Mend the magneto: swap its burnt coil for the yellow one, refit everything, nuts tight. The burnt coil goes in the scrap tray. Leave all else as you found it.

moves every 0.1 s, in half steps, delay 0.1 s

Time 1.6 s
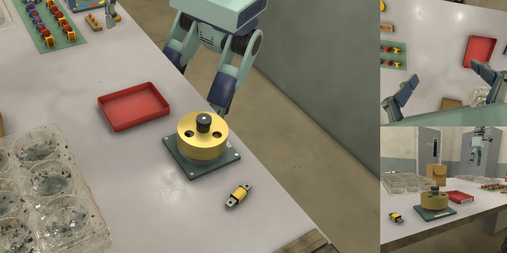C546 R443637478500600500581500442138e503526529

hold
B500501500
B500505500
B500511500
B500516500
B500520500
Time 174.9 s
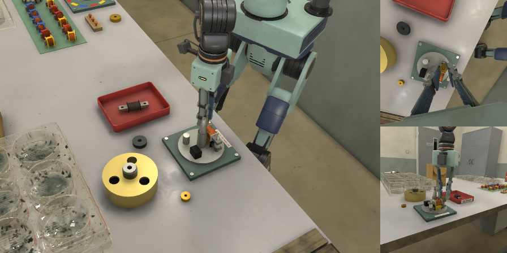C546 R523667420500600500551500586022e522541487

R499500502499616502500
R499500502499616502500
R499500502499616502500
R499500502499614502500
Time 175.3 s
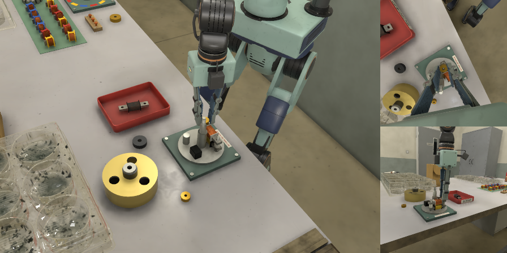C546 R522667420500600500600500506022e532537484

R499500502502616501500
R499500502502618501500
R499500502500616500500
R499500502499616502500
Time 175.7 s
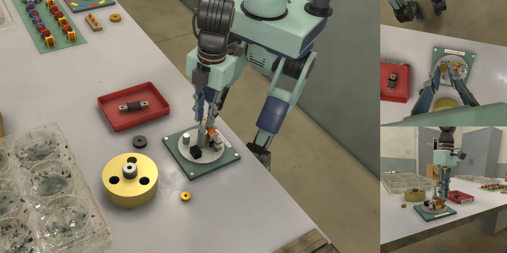C546 R522667420501600500576499435022e538536481

R502498501501614502500e527498491
R502498501502614501500
R500498500500616500500
R500498500500616500500
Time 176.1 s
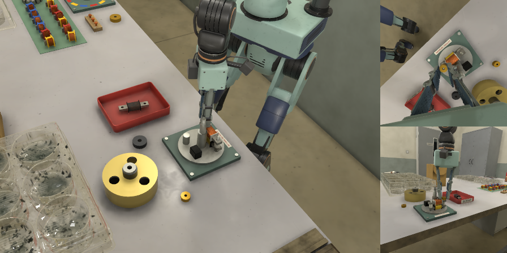C546 R522668420500600500488500401022e545536478

R500498500500614500500
R500498500500616500500
R500498500502616501500
R500498500502616501500
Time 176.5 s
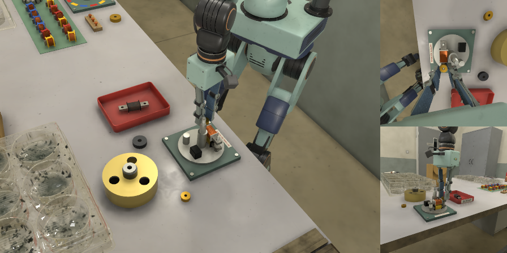C546 R522668420500600499423500437022e550535476

R500498500500616500500
R500498500500610500500
R501498498501566502500
R500498500501524502500
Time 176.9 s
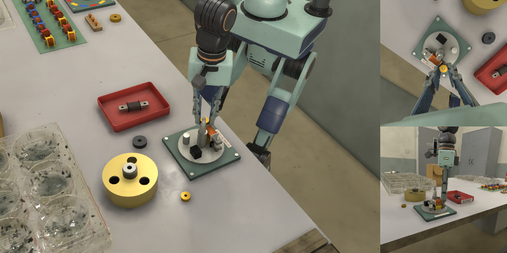C546 R522668420501600500401501516022e557536473

hold
R500498500500500500500
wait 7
R500496500500500500510
R500496500500500500507
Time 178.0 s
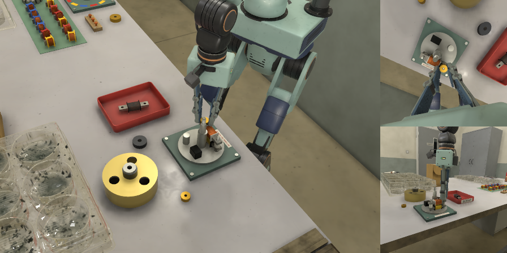C546 R522668420500600500404500527022e558536473

R500498500
hold
R500502500500474500500
R500500500500426500500
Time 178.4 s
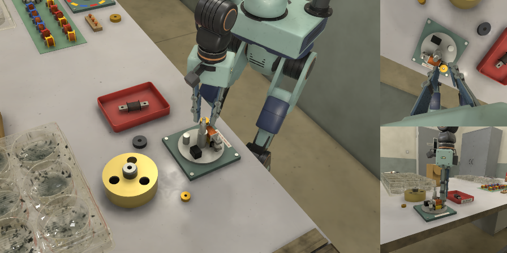C546 R522667420500600500403500525029e557536473

R500498500500396500500
R500498500500386500500
R500498500500386500500
R500498500500386500500e467496516
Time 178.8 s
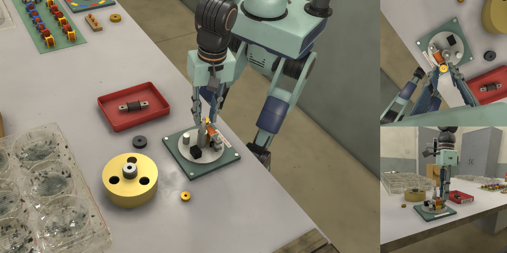C546 R522667420500600500409500460029e553536475

R500498500500384500500
R500500500500384500500
R500500500500384500500
R500500500501386498500
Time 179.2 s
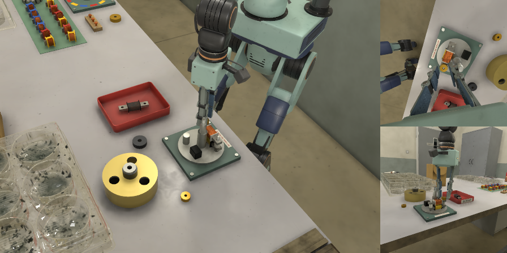C546 R522667420499600500483500401029e545535479

R500500500501386498500
R500500500500384500500
R499500502500386500500
R499500502500384500500e463506515
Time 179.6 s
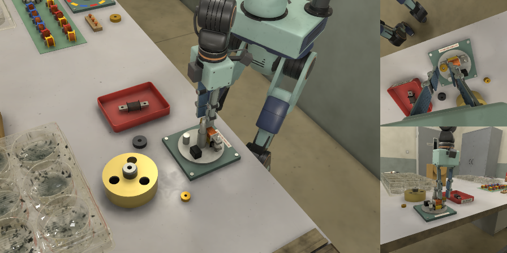C546 R522667420500600500564500423029e539536482

R500500500501382498500
R500500500502382499500
R500500500500382500500
R500500500500386500500
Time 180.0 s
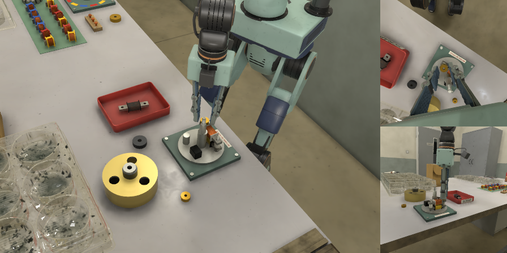C546 R522667420500600500600500501029e531537485

R500500500500386500500
R501502498500384500500
R500500500500384500500e459518516
R499500502502386499500
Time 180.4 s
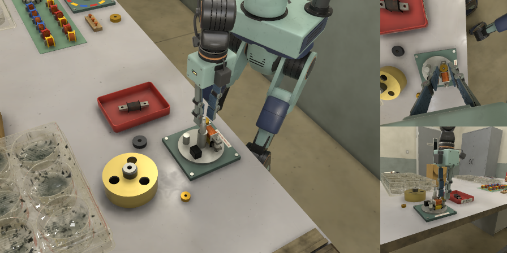C546 R522667420500600500571500570029e526539487

R499500502502384501500
R500500500500384500500
R500500500501384498500
R500502500501384498500
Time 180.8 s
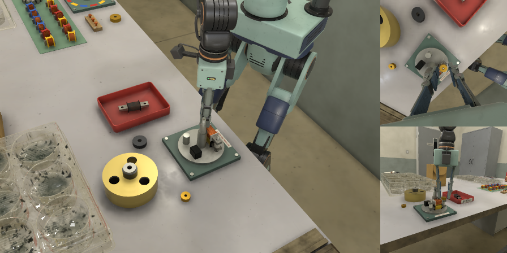C546 R523666420500600500481500598029e515545491

R501502498500386500500
R500502500500386500500e457532513
R500502500502384501500
R500500500501386498500
